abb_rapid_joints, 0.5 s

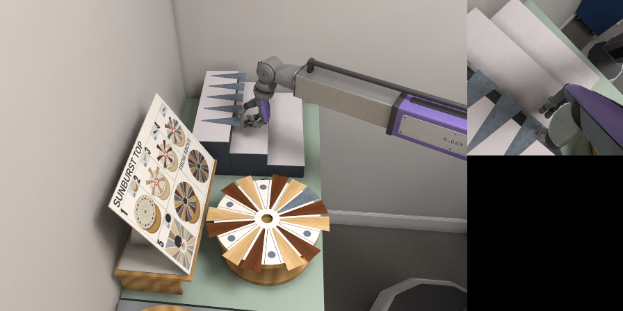R joints 28 89 259 6 -76 147, 792 -362 168, 78 4 -63, -63 -8 -78, 22, tips 16 29 122, 24 66 123, 6 66 123, -8 32 78, -18 32 70. Torso joints 691. Base. Camera 642 775 1109, 12 -71 -69, -99 -13 -4
MoveAbsJ [27.8,89.2,259.5,5.7,-76.2,146.7], vmax, fine, tool0;
g_MoveTo 22.2;
Set_thumb [15.5,28.8,122.1];
Set_index [23.6,66.0,123.3];
Set_middle [6.2,66.0,122.8];
Set_ring [-8.5,31.5,78.3];
Set_little [-18.1,32.3,70.0];
Set_torso [691.1];
Set_base [0.0,0.0,0.0];

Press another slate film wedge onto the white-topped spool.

MoveAbsJ [27.0,89.4,277.4,5.5,-76.2,147.6], vmax, fine, tool0;
g_MoveTo 12.1;
Set_thumb [14.8,33.2,122.1];
Set_index [23.6,59.8,122.2];
Set_middle [6.2,62.3,122.8];
Set_ring [-8.5,31.6,77.3];
Set_little [-18.1,32.3,71.0];
Set_base [0.1,-0.1,0.0];
